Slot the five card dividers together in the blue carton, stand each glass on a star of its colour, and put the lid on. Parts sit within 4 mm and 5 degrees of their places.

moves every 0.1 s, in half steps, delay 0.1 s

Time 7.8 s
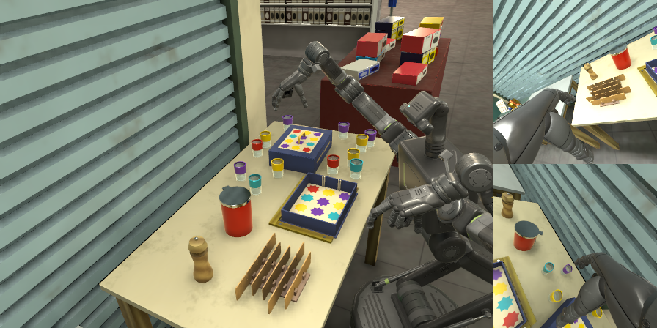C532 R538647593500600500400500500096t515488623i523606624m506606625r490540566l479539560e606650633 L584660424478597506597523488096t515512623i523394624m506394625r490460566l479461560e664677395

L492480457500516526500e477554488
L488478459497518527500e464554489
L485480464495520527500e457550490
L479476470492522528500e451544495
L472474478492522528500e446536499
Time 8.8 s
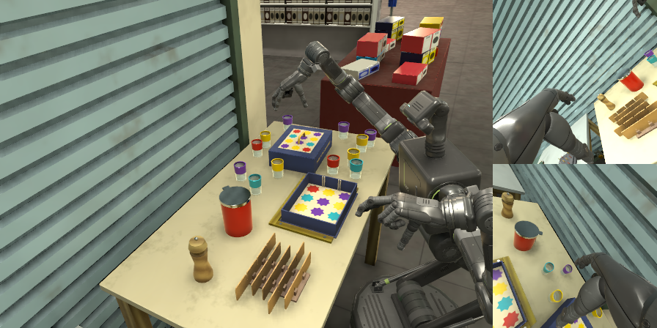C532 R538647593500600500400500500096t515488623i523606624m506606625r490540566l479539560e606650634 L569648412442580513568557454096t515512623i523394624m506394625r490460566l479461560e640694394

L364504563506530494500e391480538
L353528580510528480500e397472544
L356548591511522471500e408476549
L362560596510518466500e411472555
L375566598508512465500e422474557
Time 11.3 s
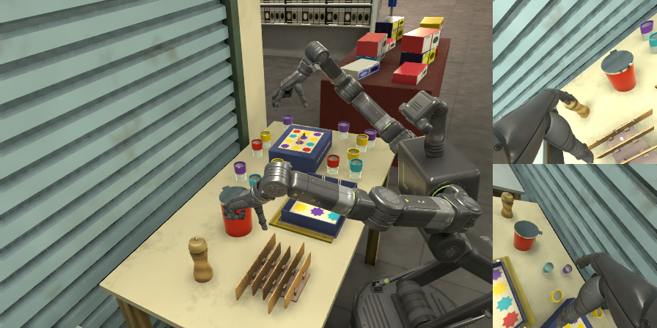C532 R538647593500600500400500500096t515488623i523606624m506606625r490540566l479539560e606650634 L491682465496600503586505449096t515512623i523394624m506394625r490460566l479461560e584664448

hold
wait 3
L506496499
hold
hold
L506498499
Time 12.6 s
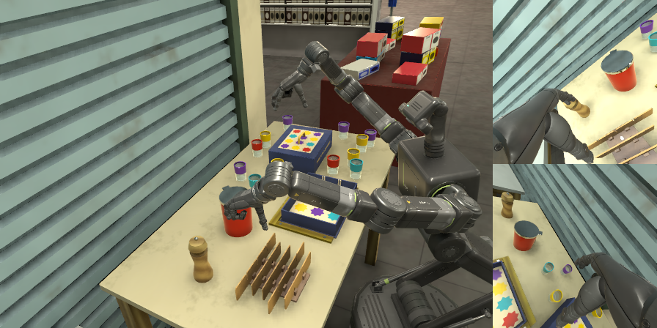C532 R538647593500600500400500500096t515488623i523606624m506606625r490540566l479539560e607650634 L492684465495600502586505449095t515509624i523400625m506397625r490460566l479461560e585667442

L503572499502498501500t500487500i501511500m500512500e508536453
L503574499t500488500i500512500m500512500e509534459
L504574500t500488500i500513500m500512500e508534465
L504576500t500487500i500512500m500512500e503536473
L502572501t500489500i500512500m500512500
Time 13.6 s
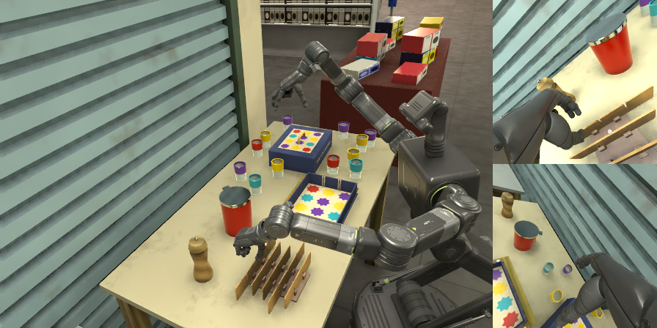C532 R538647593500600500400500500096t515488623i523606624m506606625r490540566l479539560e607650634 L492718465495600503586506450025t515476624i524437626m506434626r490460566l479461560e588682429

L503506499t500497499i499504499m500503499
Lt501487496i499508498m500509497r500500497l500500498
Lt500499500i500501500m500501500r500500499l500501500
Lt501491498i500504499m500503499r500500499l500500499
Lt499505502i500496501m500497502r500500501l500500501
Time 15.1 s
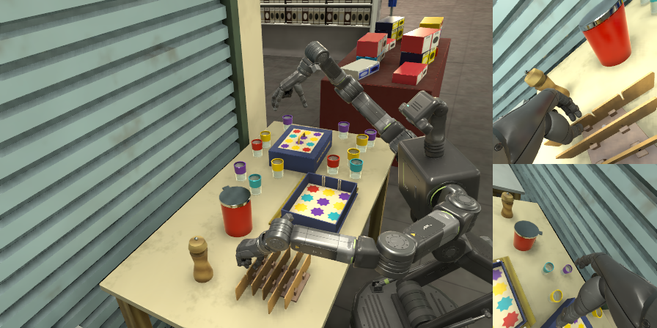C532 R538647593500600500400500500096t515488623i523606624m506606625r490540566l479539560e606650634 L492729464495600503587505450010t515466624i523441626m506440625r490460566l478461559e589687427

hold
hold
Lt500498500i500503500m500503500
Lt500496500i500506500m500505500
Lt500496500m500505500
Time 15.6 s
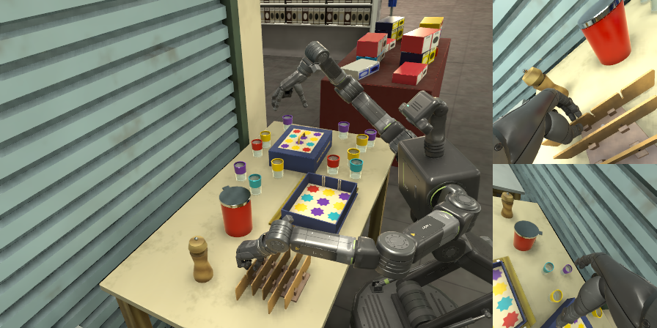C532 R538647593500600500400500500096t515488623i523606624m506606625r490540566l479539560e607650634 L492730464495600503587505450006t515464624i524443626m506443626r490460566l478461559e589687427

Lt500496501i500506500m500505500
Lt500496500m500505499
Lt501497499i500503499m500502499
L503498499t501490495i499505497m500503497r500500498l500500498
Lt502484493i498508496m499506496r500500497l501500497
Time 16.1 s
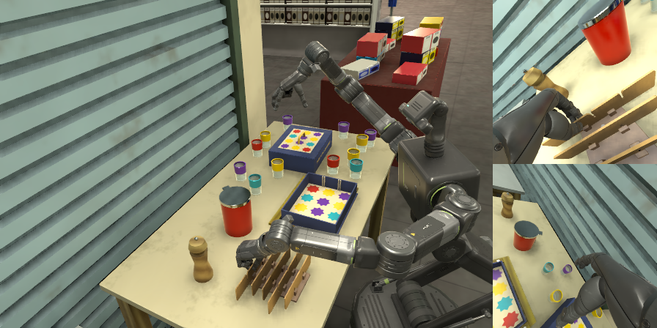C532 R538647593500600500400500500096t515488623i523606624m506606625r490540566l479539560e606650634 L492730464495600503587505450000t515462624i524447626m506447625r490460565l478461559e589687427

Lt502483493
Lm499507497r500500497l501499497
L503484499i497509496r500500497
L503462499500498500500l500500498
L502438501m500506497r500500497l500500498
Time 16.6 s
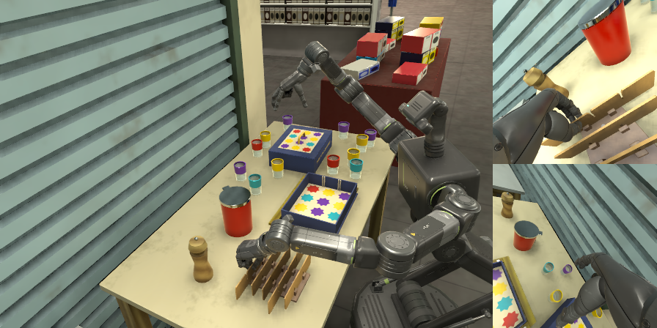C532 R538647593500600500400500500096t515488623i523606624m506606625r490540566l479539560e607650634 L492727464495600503587505451000t515461624i523447625m506447625r490460561l479460555e589686427

L502422501
L509416513r500499497l500499498
L523418531
L542438557e512460496
L559466579r500499499l500499499e518468486
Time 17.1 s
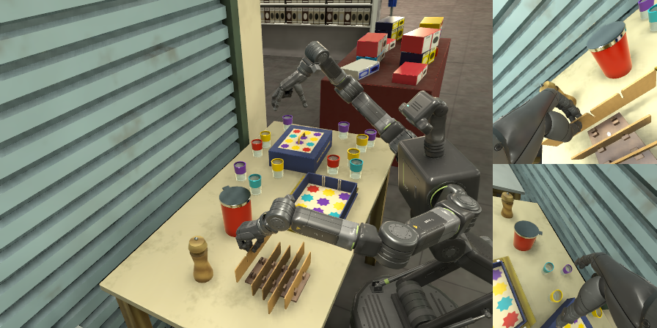C532 R538647593500600500400500500096t515488623i523606624m506606625r490540566l479539560e607650634 L494710468495600503587506451000t515461624i523448625m506447625r490459558l478459552e589679429

L568488595e518474486
L569498600
L569498600r499499499l500500499
L571498598
L571498598501500498500e497476517
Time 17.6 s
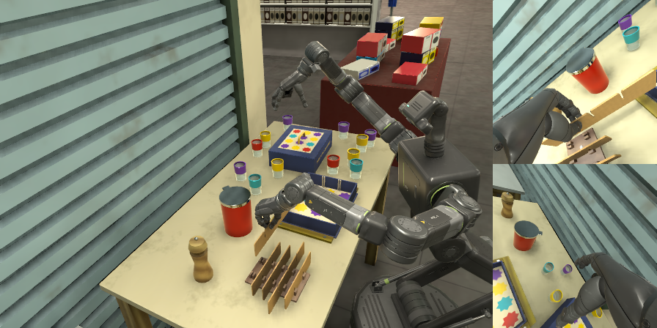C532 R538647593500600500400500500096t515488623i523606624m506606625r490540566l479539560e606650634 L510708491495600502587505451000t515461624i523448625m506447625r490458556l478458551e592673427

L571498598e494470525
L569498600
L571498598
L571498598
L571498598
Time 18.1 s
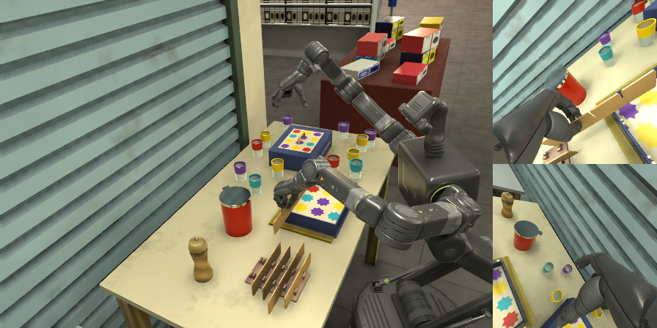C532 R538647593500600500400500500096t515488623i523606624m506606625r490540566l479539560e606650634 L527708515496600503587505451000t515461624i523448625m506447625r489458556l478458551e591667432

L571496598e484468556
L571498598e485464566
L569498597
L568502595
L557508578
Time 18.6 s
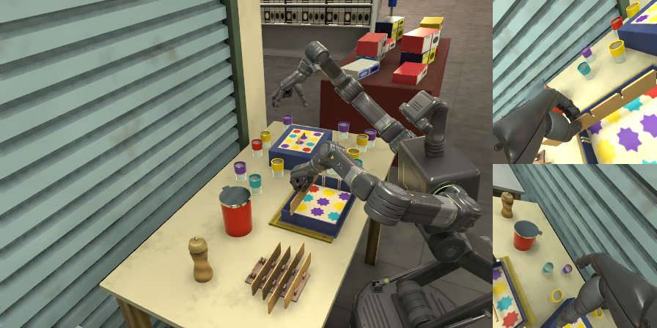C532 R538647594500600500400500500096t515488623i523606624m506606625r490540566l479539560e606650634 L544708539496600503587505451000t515461624i523448625m506447625r489458556l478458551e587659446

L540518553
L522518528
L511510509
hold
hold
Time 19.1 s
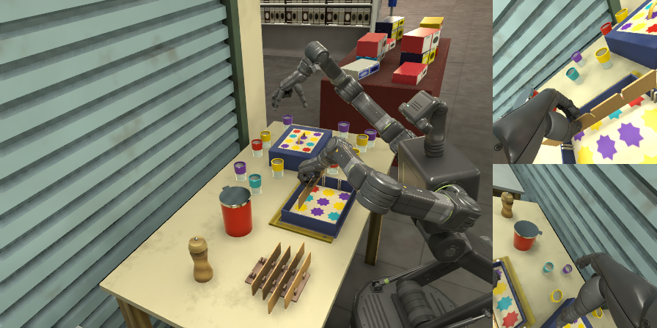C532 R538647593500600500400500500096t515488623i523606624m506606625r490540566l479539560e606650633 L551712549496600503587505451000t515461624i523448625m506447625r489458556l478458551e585657457

hold
L501498498
hold
L499498497
hold
L500498496
hold
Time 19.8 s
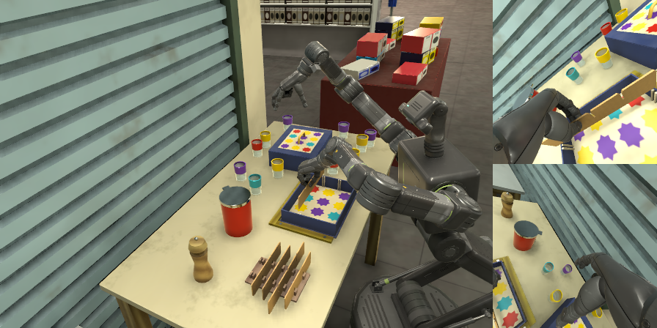C532 R538647594500600500400500500096t515488623i523606624m506606625r490540566l479539560e606650634 L550712549496600503587505451000t515461624i523448625m506447625r489458556l478458551e585658456

hold
hold
L504510500501500503500
L507522500e498502503
L507528500501498503500
L504522498
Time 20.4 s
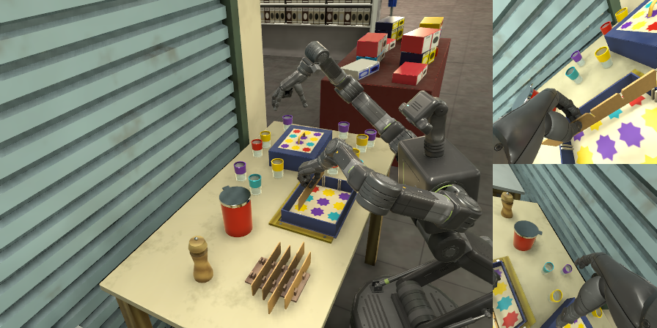C532 R538647594500600500400500500096t515488623i523606624m506606625r490540566l479539560e606650634 L551714549495600503587506451000t515461624i523448625m506447625r489458556l478458551e584658457

L504518498
L501514498
L501508498
hold
hold
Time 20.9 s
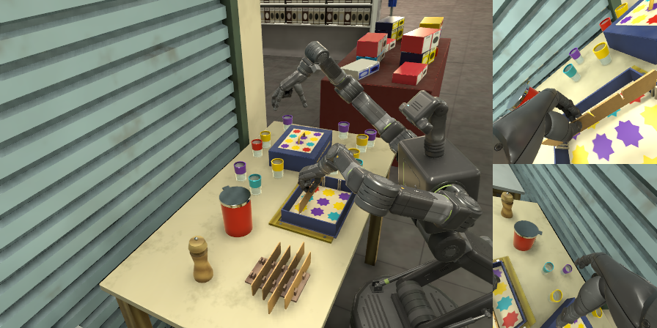C532 R538647594500600500400500500096t515488623i523606624m506606625r490540566l479539560e606650634 L551719549494600503587506452000t515461624i523448625m506447625r489458556l478458551e583660457

hold
hold
L502508497
L502518497
L502528497
L504530498501500503500
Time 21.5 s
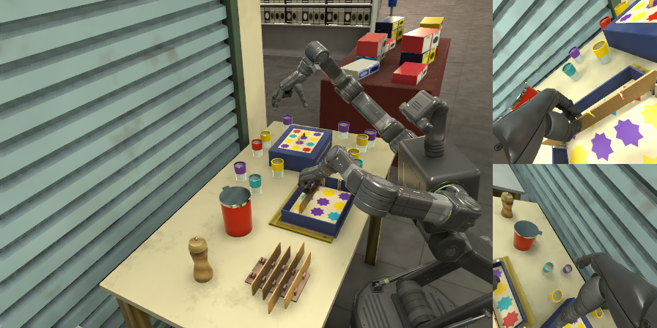C532 R538647594500600500400500500096t515488623i523606624m506606625r490540566l479539560e606649634 L551721549494600503587506452000t515461624i523448625m506447625r489458556l478458551e583660457

L503534499
L503534499
L501532498e492516505
L502526497t501488496i499506498m500504499r500499500e495510504
L502516497t500496499i500502500m500501500r500499500
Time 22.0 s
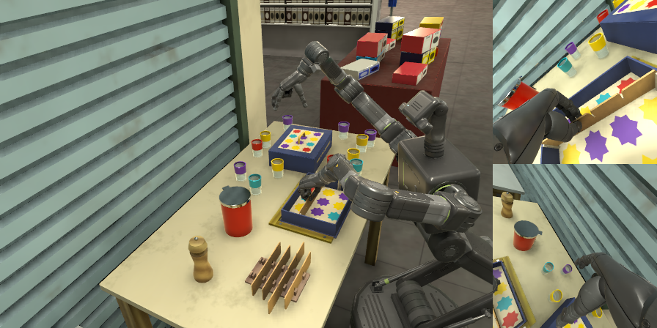C532 R538647594500600500400500500096t515488623i523606624m506606625r490540566l479539560e606650634 L551729549493600503587508452000t515461624i523448625m506447625r489458556l478458551e581665458

Lt500501500i500499500m500499500r500501500
L503500499t500501500r500501500
L503498499t500502499i499498499m500498499
Lt500502500i500497500m500498500
L501494498t500503500i500497500m500497500
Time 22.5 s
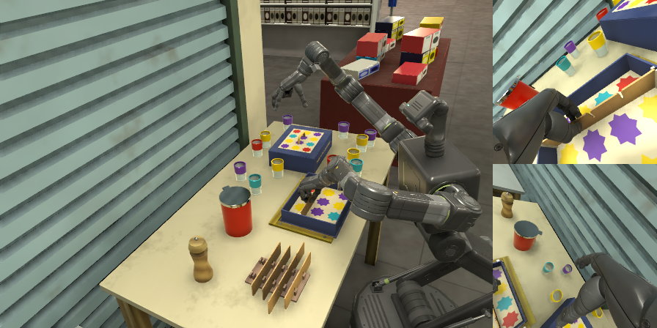C532 R538647594500600500400500500096t515488623i523606624m506606625r490540566l479539560e606649634 L551731549493600503587507452003t514463623i523445625m506445625r490458556l478458551e581665458

Lt500502500i500496500m500497500r500500502l500501501
Lt501501500i500497500m500497500r500500504l501501503
Lr500501503l501502504
Lt501501501r500501506l500500504
Ll500501503
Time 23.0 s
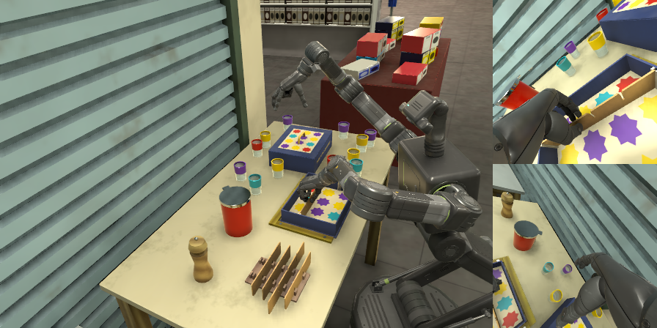C532 R538647594500600500400500500096t515488623i523606624m506606625r490540566l479539560e606649634 L551730549493600503587508452009t515465624i523441625m506441625r490459560l478460554e581665458

L501484491r500501505
L497460479499500497500r500500502l501500502
L486446451i501500500r500500502l501500502
L474450418e531486425
L466468392l500500502e537500403
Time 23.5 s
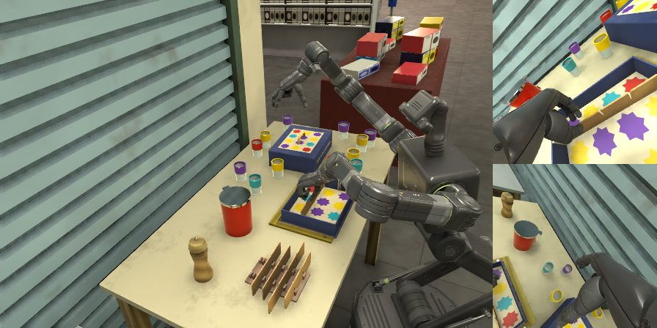C532 R538647594500600500400500500096t515488623i523606624m506606625r490540566l479539560e606649634 L548723541494600503587506452011t515466625i524441625m506441625r490460566l479461558e584662449

L463482382e541510401
L460492378e542524403
L461496381e542528413
L461500381e545528420
L461500381500502500500e547526428
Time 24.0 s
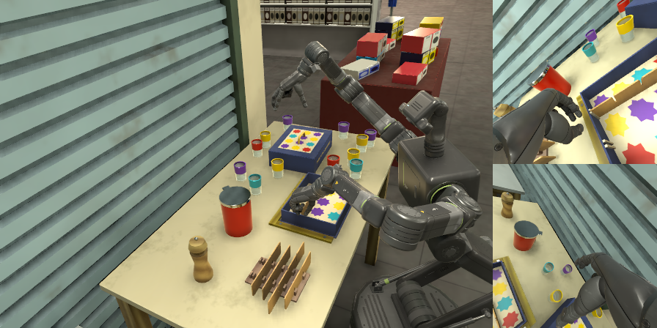C532 R538647593500600500400500500096t515488623i523606624m506606625r490540566l479539560e606650634 L539721515494600503587506452011t515466625i524441625m506441625r490460566l478461559e593666430

L461498381
L461496381
L461498381498500499500
L460498383
L460498383e533524466
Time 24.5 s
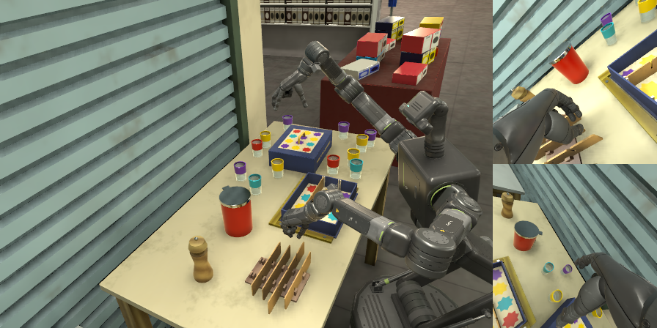C532 R538647593500600500400500500096t515488623i523606624m506606625r490540566l479539560e606650634 L528721483495600503587506451011t515466625i524441625m506441625r490460566l478461559e606675412

L460498383e530522471
L462500384e523518479
L465504386
L468508400
L476514426498502499500
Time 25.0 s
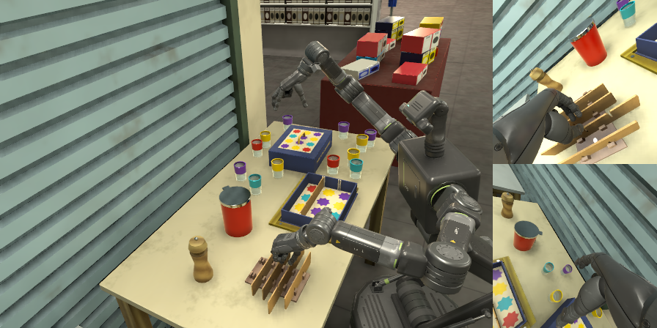C532 R538647593500600500400500500096t515488623i523606624m506606625r490540566l479539560e606650634 L518722455495600503587505451011t515466625i524441625m506441625r490460566l478461559e611680407

L485514455
hold
hold
hold
hold
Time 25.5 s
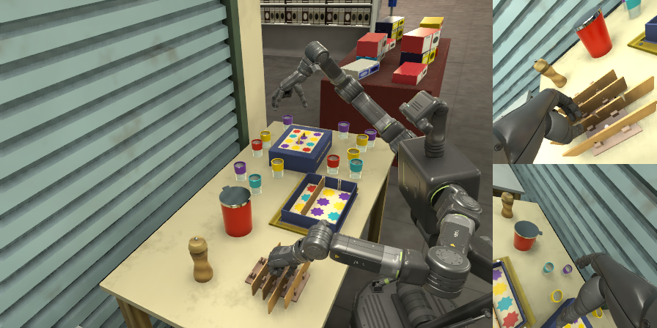C532 R538647593500600500400500500096t515488623i523606624m506606625r490540566l479539560e606650634 L516724450496600502587505450011t515466625i524441625m506441625r490460566l478461559e611682407

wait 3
L502496504
hold
L502496504
hold
hold
L502510501502500501500
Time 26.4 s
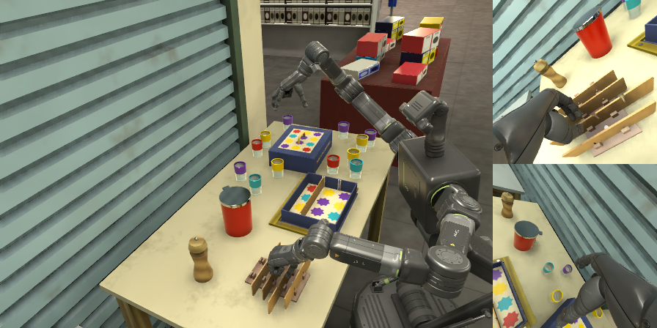C532 R538647593500600500400500500096t515488623i523606624m506606625r490540566l479539560e606650634 L516724450496600502587505450011t515466625i524441625m506441625r490460566l478461559e611682407

L502520501
L503526499
L502522501
L502512501
hold
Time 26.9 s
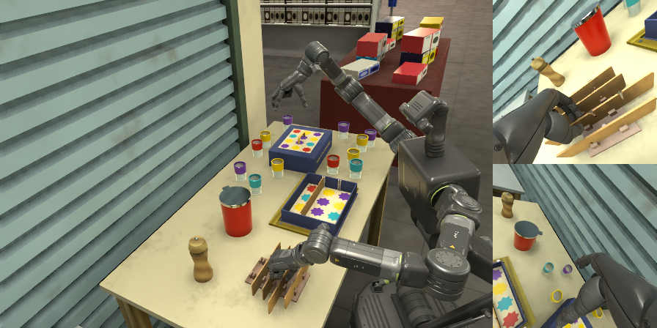C532 R538647593500600500400500500096t515488623i523606624m506606625r490540566l479539560e606650634 L516728450496600503587505450011t515466625i524441625m506441625r490460566l478461559e611684406

hold
Lt500497500i500502500m500502500
Lt500494500i500505500m500504500
hold
Lt500495500i500505500m500504500
Lt500495500i499505500m500504501
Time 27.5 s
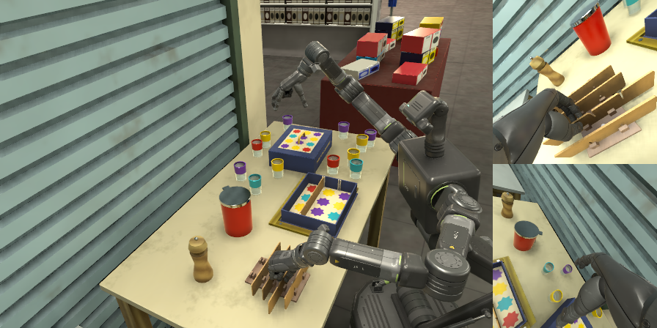C532 R538647593500600500400500500096t515488623i523606624m506606625r490540566l479539560e606650634 L516729450496600503587505450003t515462625i524445625m506444625r490460566l478461559e611684406

Lt500500499i499500500m500505501
Lt500494498i499503499m500501499
Lt501486495i499505497m499503496r500500498l501500498
Lt502480492i498508496m499506495r500500497
Lt502481493l501499497
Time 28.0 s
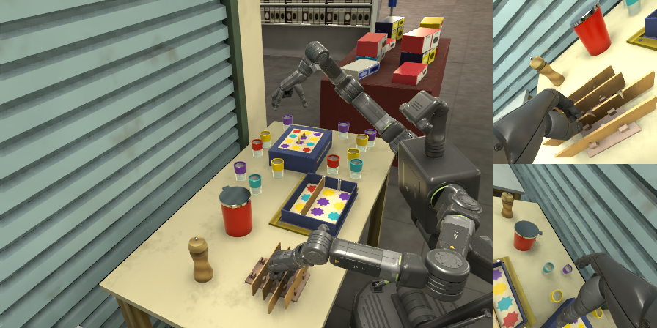C532 R538647593500600500400500500096t515488623i523606624m506606625r490540566l479539560e606650634 L516729450496600503587505450000t515460625i524446626m506446625r490460566l478461559e611684406

L502486501t502483493i498509496m500508496r500500497
L502464501t502484494i498510497r500500497l501500498e501484503
L502438501499498502500r500500497l500500498e496474507
L502420501r500500497l500500498e496470507
L509414513e496470510
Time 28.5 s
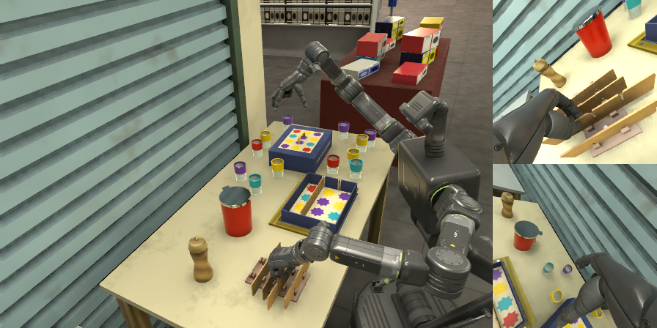C532 R538647593500600500400500500096t515488623i523606624m506606625r490540566l479539560e607649634 L516721450495600503587505451000t515459624i524446626m507446625r490460561l479460555e611680407

L521420534i498509496r500499497l500499498e499468509
L535438562e503470507
L549466587e501478506
L557488602r500499498l500499498e501480506
L561498606e497482508
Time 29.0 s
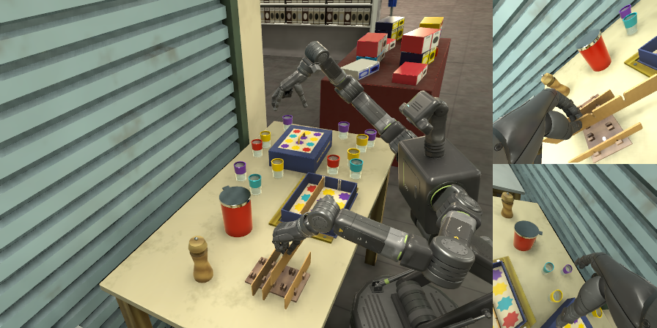C532 R538647593500600500400500500096t515488623i523606624m506606625r490540566l479539560e606650634 L523707463495600502587506451000t515459624i524447625m507446625r490459558l478459552e612674408

L559498605e490476515
L559500605i498508497r499498499e485474521
L559498605
L561498606501500498500
L561498606
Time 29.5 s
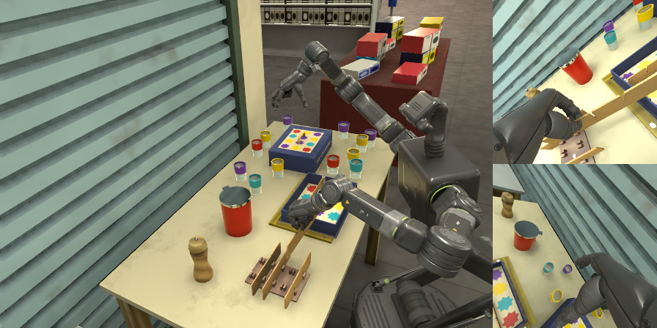C532 R538647593500600500400500500096t515488623i523606624m506606625r490540566l479539560e606650633 L538708488495600502587506451000t515459624i524446626m507446625r490457556l478458551e608667413

L559498605e468460548
L557498604
L559498605
L561500606
L559498605e465458579
